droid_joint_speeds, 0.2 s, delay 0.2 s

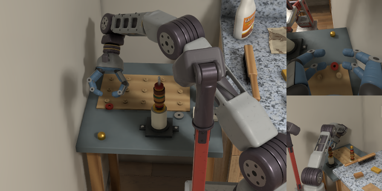R joints -41 57 59 31 97 -49, 690 494 65, -70 6 -71, 9 100 0, 39, tips 18 -28 130, 18 27 131, -18 27 131, -18 -27 131. Torso joints 299. Camera -563 249 1118, 77 7 -64, 8 -100 -2

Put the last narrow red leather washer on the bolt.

[0.00, 0.06, 0.03, -0.01, -0.08, -0.05, 0.69, 0.000, 0.000, 0.000, 0.000, 0.000, 0.000, 0.000, 0.000, 0.000, 0.000, 0.000, 0.000, 0.000]
